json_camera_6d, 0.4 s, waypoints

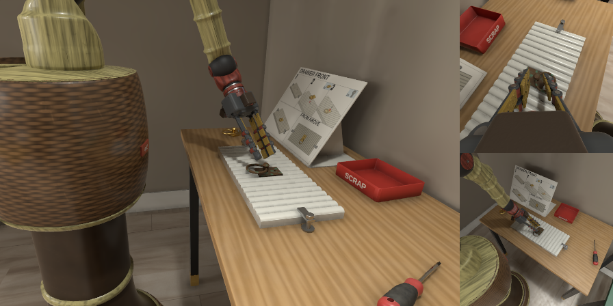R 89 -5 826, 40 90 -17, -74 21 -63, 32. Base. Camera 358, 4 -93 -37
{"arm": {"position": [0.089, -0.005, 0.826], "rotation": [0.536, -0.380, -0.754, -0.744, 0.209, -0.635], "gripper": 0.032}, "base": [0.000, 0.000, 0.000]}

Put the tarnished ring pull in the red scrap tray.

{"arm": {"position": [0.098, 0.016, 0.823], "rotation": [0.536, -0.380, -0.754, -0.743, 0.211, -0.635], "gripper": 0.032}, "base": [0.000, 0.000, 0.000]}
